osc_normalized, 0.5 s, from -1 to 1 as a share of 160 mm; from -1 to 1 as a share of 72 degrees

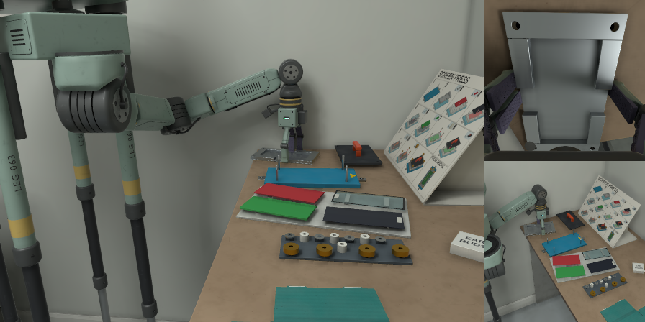R 346 538 8, 0 0 -100, 29 -96 0, 105. Base. Camera 953 -424 339, -61 74 -29, 78 63 -4

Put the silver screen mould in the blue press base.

[0.147, -0.121, 0.179, 0.001, 0.000, -0.101, -0.60, 0.000, 0.000, 0.000]
